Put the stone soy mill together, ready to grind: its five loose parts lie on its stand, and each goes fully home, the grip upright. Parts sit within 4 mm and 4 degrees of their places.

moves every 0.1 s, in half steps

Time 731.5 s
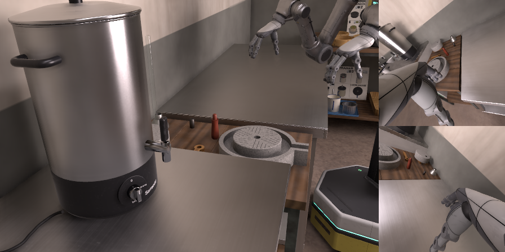C525 R581589637500600500403500478104t509490633i525612635m507613635r489613631e658598676 L629589537500600500597500523104t509510633i525388635m506387635r489387631e707604550

R503498501 L503498501
B501502499
B502506497
L501500497 B505512495
B507518492
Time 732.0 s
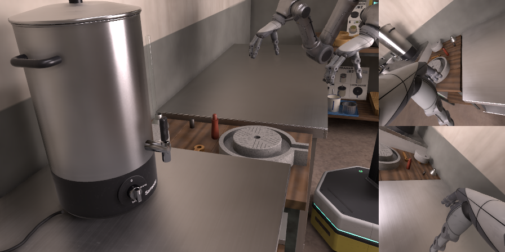C525 R581589635500600500402500479104t509490633i525612635m507613635r489613631e658598674 L628589535500600500598500521104t509510633i525388635m506387635r489387631e706604547

R501498493 B510525489
B512530486
B514535483
B516541481
B519546479
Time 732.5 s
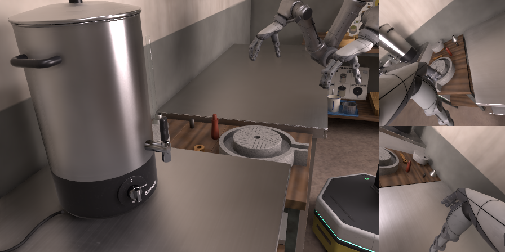C525 R579589625500600500401500484104t509490633i525612635m507613635r489613631e659598659 L621589523500600500599500516104t509510633i525388635m506387635r489387631e699604529

B521550477
B522554475
B523557474
B525559473
B526562471
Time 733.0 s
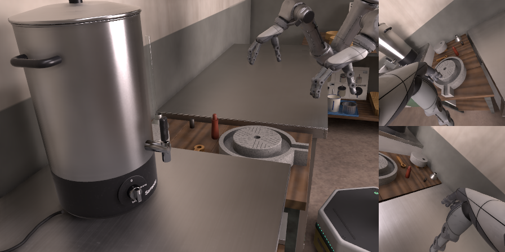C525 R575589607500600500400500494104t509490633i525612635m507613635r489613631e657598633 L606589501500600500600500506104t509510633i525388635m506387635r489387631e685604500

B526564470
B527566470
B528566470
B527566469
B527566469
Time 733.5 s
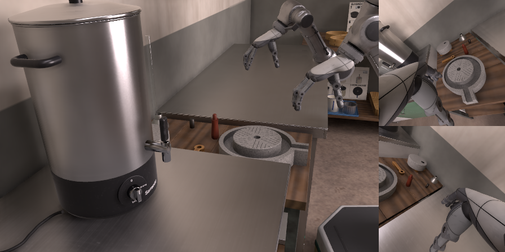C525 R567589583500600500400500507104t509490633i525612635m507613635r489613631e652598602 L584589474500600500600500494104t509510633i525388635m506387635r489387631e665604467

B527565470
B527563471
B525561472
B524559473
B523556474
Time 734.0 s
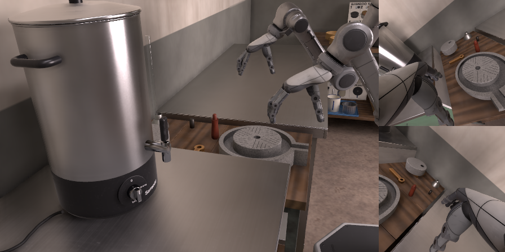C525 R558589566500600500401500516104t509490633i525612635m507613635r489613631e644598574 L564589456500600500599500484104t509510633i525388635m506387635r489387631e641604438

B522552476
B519547478
B517543480
B516538483
B514533485
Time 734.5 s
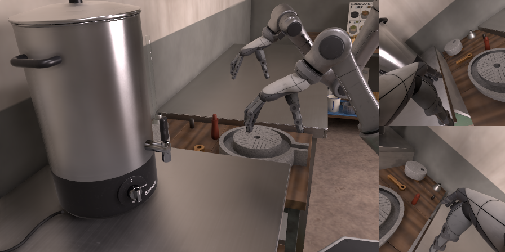C525 R549589552500600500403500525104t509490633i525612635m507613635r489613631e636598553 L546589442500600500597500475104t509510633i525388635m506387635r489387631e622604418

B511528487
B508522490
B506516493
B504510495
hold
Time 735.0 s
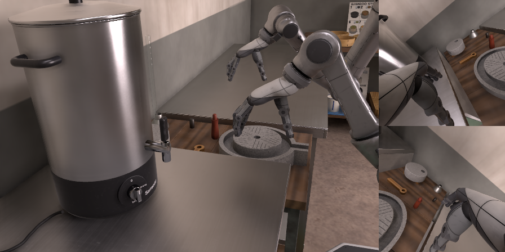C525 R546589547500600500404500528104t509490633i525612635m507613635r489613631e632598545 L539589437500600500596500472104t509510633i525388635m506387635r489387631e614604410

hold
hold
hold
hold
hold
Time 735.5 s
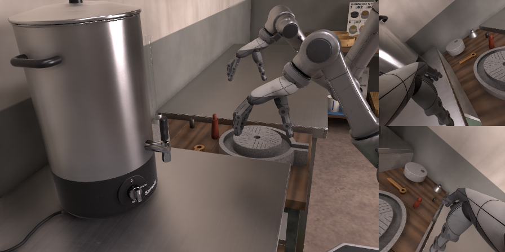C525 R546589548500600500404500528104t509490633i525612635m507613635r489613631e632598545 L539589438500600500596500472104t509510633i525388635m506387635r489387631e614604410

R487504502t500503501i500497501m500497500r500497500
R470512508501498502500t501507501i500493501m500493500r500493500
R447524515501494502500t502510500i500490500m500490500r500490500
R427534520501492502500t502511500i500490500m500489500r500489500
R418544523502492504500t501509499i500491499m500489500r500489500
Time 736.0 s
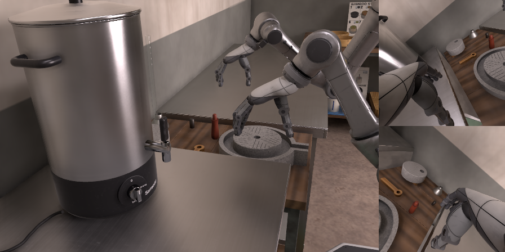C525 R532596552500600500403500524082t511502634i525600636m506601635r489601631e628596547 L539589438500600500596500472104t509510633i525388635m506387635r489387631e614604410

R413550523503492505500t501509500i500491500m500489500r500489500
R415552522501492506500t502509500i500490500m500489500r500489500
R418552523501492506500t502510500i500490500m500489500r500489500
R418554523503492505500t502511500i500489500m500489500r500489500
R418558523503492505500t502511500i500489500m500489500r500489500
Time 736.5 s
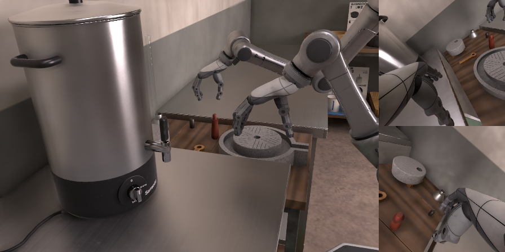C525 R508611558498600501401498516051t513517634i525584636m506583635r489584631e617591550 L539589438500600500596500472104t509510633i525388635m506387635r489387631e614604410

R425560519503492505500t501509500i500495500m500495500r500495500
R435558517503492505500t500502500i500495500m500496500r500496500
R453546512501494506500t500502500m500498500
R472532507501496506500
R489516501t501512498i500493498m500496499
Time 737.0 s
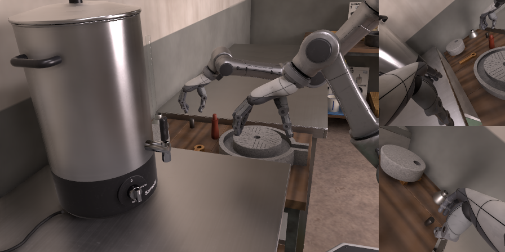C525 R494624562496600502401496510038t514523634i525577636m506577635r489578631e608586551 L539589438500600500596500472104t509510633i525388635m506387635r489387631e614604410

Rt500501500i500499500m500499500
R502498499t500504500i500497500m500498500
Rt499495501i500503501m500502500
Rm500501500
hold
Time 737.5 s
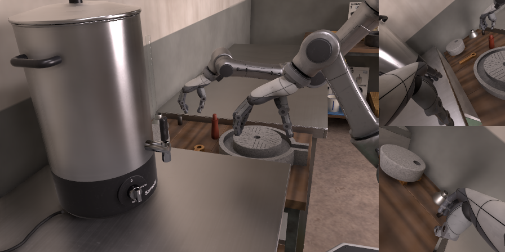C525 R494624562495600503401495510036t514525634i525576635m506577635r489578631e608586551 L539589438500600500596500472104t509510633i525388635m506387635r489387631e614604410

R504496498
hold
hold
hold
R502496508499500498500
R502496517498500496500
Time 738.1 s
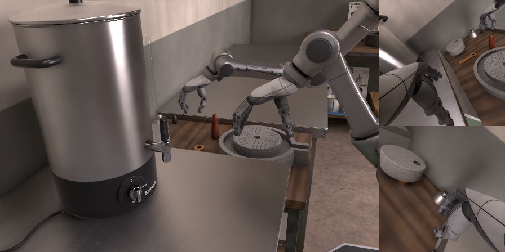C525 R494624562495600502401495510036t514524634i525577636m506577635r489578631e608585551 L539589438500600500596500472104t509510633i525388635m506387635r489387631e614604410

R502498526497500495500
R504500531497502495500
R503498530498502496500
R502496521498500496500
R503496510499500498500
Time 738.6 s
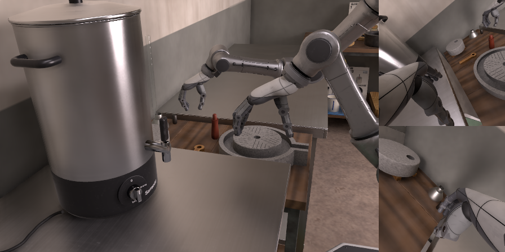C525 R495624570499600500401499511036t514524634i525577636m506577635r489578631e606582555 L539589438500600500596500472104t509510633i525388635m506387635r489387631e614604410

R503498501
hold
hold
R503496505501504502500
R507496514502510504500
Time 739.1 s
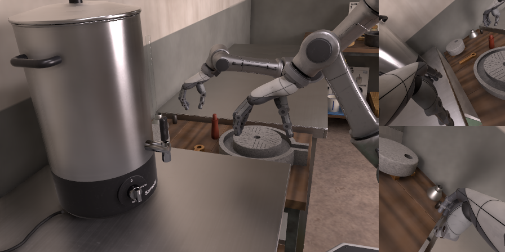C525 R495624571500600500401500512036t514524634i525577636m506577635r489578631e606582555 L539589438500600500596500472104t509510633i525388635m506387635r489387631e614604410

R510496524504516507500
R511498530506518508500
R510500524506516508500
R508502516503512505500
R504500507502506504500
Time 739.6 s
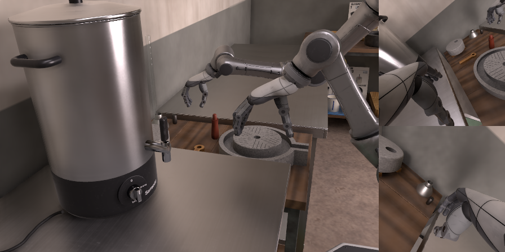C525 R497624578493600504404493527036t514524634i525577636m506577635r489578631e610585554 L539589438500600500596500472104t509510633i525388635m506387635r489387631e614604410

hold
R502498499
hold
R500496500
R495492498500504500500
R486488494500510500500
R468486489499520503500
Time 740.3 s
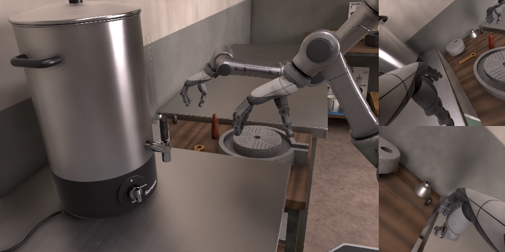C525 R496623578493600504405492529036t514524634i525577636m506577635r489578631e608585553 L539589438500600500596500472104t509510633i525388635m506387635r489387631e614604410

R454484485500526504500e451476477
R446488480500530504500e445466489
R441494480500532504500e439458490
R443502484500532504500e437456476
R451508486501530506500e438458461
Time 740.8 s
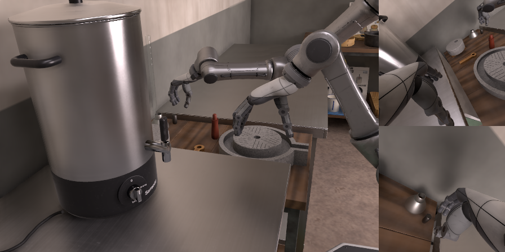C525 R480622574491599505418490556036t514524634i525577636m506577635r489578631e593576547 L539589438500600500596500472104t509510633i525388635m506387635r489387631e613604410

R468510489500522504500
R482508491500514504500
R496504496
hold
R504500500500500500500
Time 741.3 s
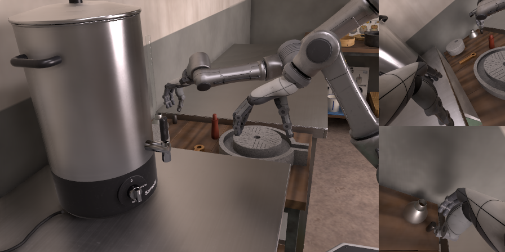C525 R475624572489599507425488565036t514524634i525577636m506577635r489578631e587571542 L539589437500600500596500472104t509510633i525388635m506387635r489387631e614604410

hold
hold
R502502499
R503510501
R504518500
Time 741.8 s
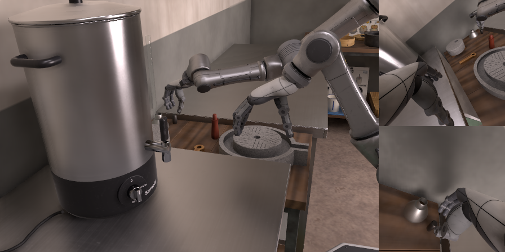C525 R475626573490599507425488565036t514524634i525577636m506577635r489578631e587571542 L539589437500600500596500472104t509510633i525388635m506387635r489387631e614604410

R504526500
R504530500
R504530498
R504522498
R504512498
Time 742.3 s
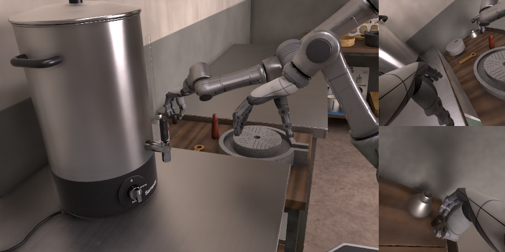C525 R475634573490599507425488565036t514524634i525577636m506577635r489578631e586571540 L539589437500600500596500472104t509510633i525388635m506387635r489387631e614604410

R502504499
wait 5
R504496498
hold
R504496500
hold
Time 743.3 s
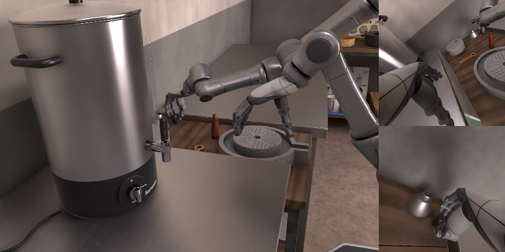C525 R475634573490599507425488565036t514524634i525577636m506577635r489578631e585570540 L539589437500600500596500472104t509510633i525388635m506387635r489387631e614604410

hold
R504498498t500502500i500498500m500499500r500498500
R504500498t501505500i500494500m500495500r500495500
Rt501508500i500491500m500492500r500491500
Rt502510500i500489500m500490500r500490500
Rt502510500i500494500m500489500r500489500
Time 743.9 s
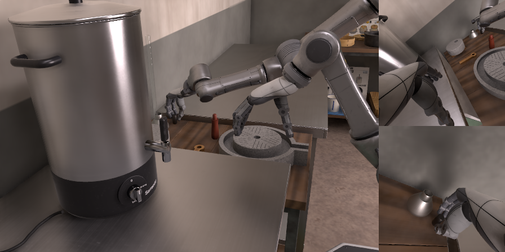C525 R475635573490599507425488565021t515531634i525568636m506569635r489569631e586571540 L539589437500600500596500472104t509510633i525388635m506387635r489387631e614604410

Rt501508500i500494500m500495500r500495500
Rt500499500i500498499r500496500
Rt500505498i499493498m500500499r500496500
Rt501513495i498490496m500498498
Rt502520493i498488496m500496498
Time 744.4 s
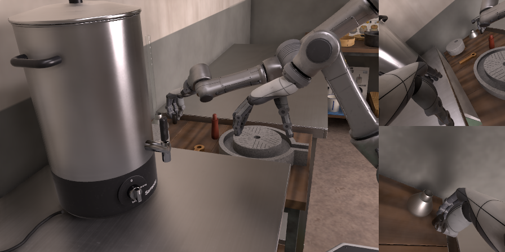C525 R475635573490599507425488565013t516535634i525565636m506564634r489561632e586571540 L539589437500600500596500472104t509510633i525388635m506387635r489387631e614604410

Rt501518494
R502494499t501517494i498487496m500496499r500499500
R502486499t501517494
R504476498t501517494i498486495
R505460497500494500500t501517494
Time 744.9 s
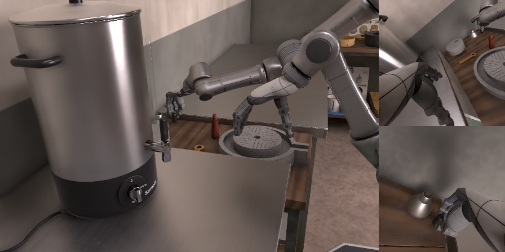C525 R475633573490599507425488565011t516536633i525566636m506563634r489559632e586571541 L539589437500600500596500472104t509510633i525388635m506387635r489387631e614604410

R509446496500486500500t501517494
R517440489500476500500t501517494
R522440482500468500500t501517494e537518542
R529446472500464500500t501517494e539516548
R536452464499462498500t501517494
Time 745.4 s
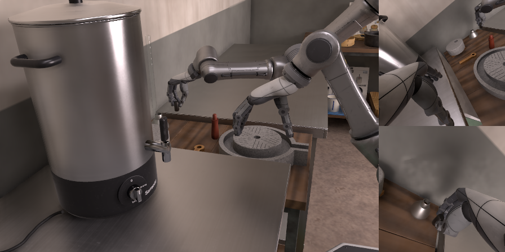C525 R479618568488599505412487545011t516536633i525565636m506563634r489559632e596577550 L539589438500600500596500472104t509510633i525388635m506387635r489387631e614604410

R540460460497462499500t501517494
R542464459497462499500t501517494
R544468458499462498500t501517494
R545472455499460498500t501517494
R547476455497462499500t501517494
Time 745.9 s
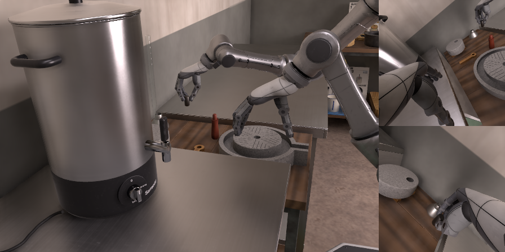C525 R489609558487599501402487515011t516536633i525565636m506563634r489559632e607582558 L539589438500600500596500472104t509510633i525388635m506387635r489387631e614604410

R548478454497462499500t501517494
R546480453499462498500t501517494
R548482452499462498500t501517494
R548482452497462499500t501517494
R548486452497462499500t501517494
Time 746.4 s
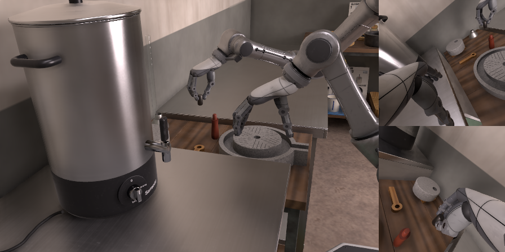C525 R503603544488599496404487476011t516536633i525565636m506563634r489559632e616582567 L539589438500600500596500472104t509510633i525388635m506387635r489387631e614604410

R548488454499462498500t500517494
R548488452498462496500t500516494
R548490452498462496500t500516494
R549492451499462498500t500516494
R549494451497462499500t500517494
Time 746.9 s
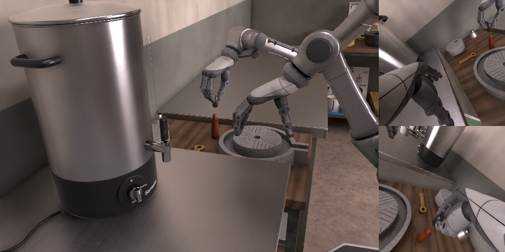C525 R516601531491599493418488444011t516536633i525565636m506563634r489559632e620580573 L539589438500600500596500472104t509510633i525388635m506387635r489387631e614604410

R548496452497462499500t500517495
R548498449499462498500t500516495
R547498450499462498500t500517494
R548500452499462498500t500517494
R549502451499462498500t500517494
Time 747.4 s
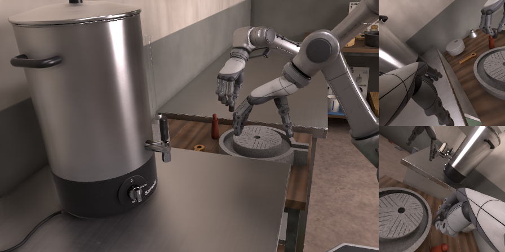C525 R529601518494599490443488419011t516536633i525565636m506563634r489559632e622578577 L539589438500600500596500472104t509510633i525388635m506387635r489387631e614604410

R547504450499462498500t500516494
R547508450499462498500t500516494
R546514453499462498500t500516494
R544518454499462498500t500516495e488504488
R540526458499464498500t500516495
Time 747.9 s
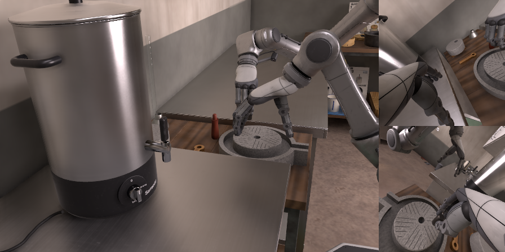C525 R542604504498599488476488404011t516536633i525565636m506562634r489559632e620577576 L539589438500600500596500472104t509510633i525388635m506387635r489387631e614604410

R534532465499468498500t500516495
R523528475499474498500t500517494
R512520488499482498500t500517494
R506510495t500517494
Rt500516494
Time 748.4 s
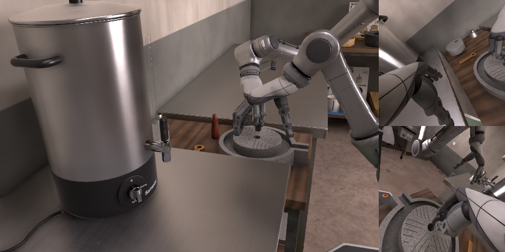C525 R547611499502599488496488401011t516536633i525565636m506562634r489559632e618578574 L539589438500600500596500472104t509510633i525388635m506387635r489387631e614604410

R502498499t500516494
Rt500516495
Rt500516495
Rt500516495
Rt500516495
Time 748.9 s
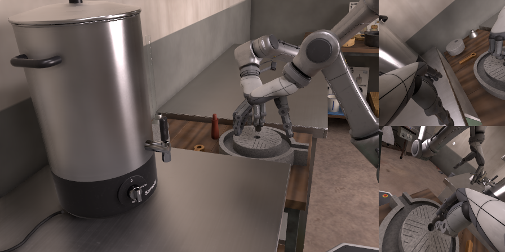C525 R547611499502599488496488401011t516536633i525565636m506562634r489559632e618578574 L539589438500600500596500472104t509510633i525388635m506387635r489387631e614604410

R500500500t500517494
Rt500517494
Rt500516494
Rt500516495
Rt500516495
R501500497t500516495
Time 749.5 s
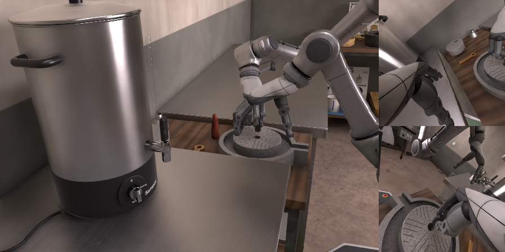C525 R547611499502599488496488401011t516536634i525565636m506562634r489559632e618578574 L539589438500600500596500472104t509510633i525388635m506387635r489387631e614604410

R501502497t500516495
R500506500502500499500t500516494
R500508500t500516494
R500508500502500499500t500516495
R502510499t499516495
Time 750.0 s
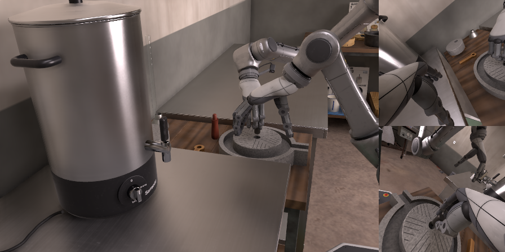C525 R547614499503599489496489401011t516536633i525565636m506562634r489559632e617578574 L539589438500600500596500472104t509510633i525388635m506387635r489387631e614604410

R501508497501498497500t499516495
R501508497t499516495
R500508500t499516495
R502510499t499516494
R502508499t499516494
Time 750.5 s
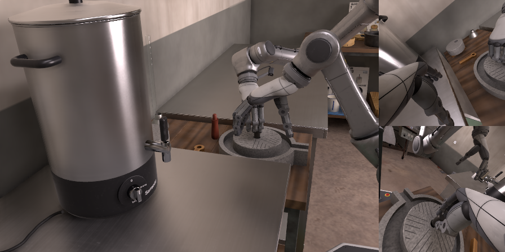C525 R547617499504599489496489401011t516536634i525565636m506562634r489559632e617578573 L539589438500600500596500472104t509510633i525388635m506387635r489387631e614604410

R502508499t499516494
R502508499t499516495
R502508499t499516495m500496498
R502508499t499516495
R502510499t499516495
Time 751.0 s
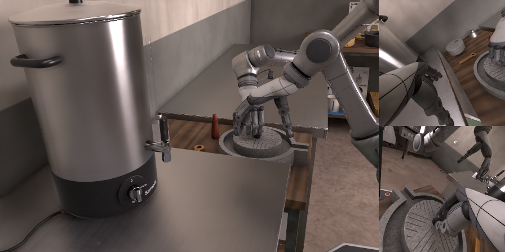C525 R547620499504599489496489401011t516536634i525565636m507562634r489559632e618579572 L539589438500600500596500472104t509510633i525388635m506387635r489387631e614604410

R502510499t499516495
R502508499t499517495m500497499
R502508499t499517495
R502506499t499517494
R502508499t499516494
